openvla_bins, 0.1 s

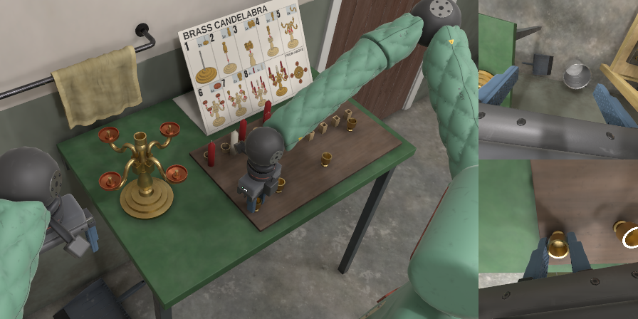R 43 111 1238, -7 67 74, 65 -53 54, 27. L -296 167 796, -7 67 73, -78 42 -46, 110. Base. Camera 1019, 7 -67 -74

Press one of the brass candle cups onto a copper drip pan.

128 128 128 128 128 128 36 128 128 128 128 128 128 255 128 128 128
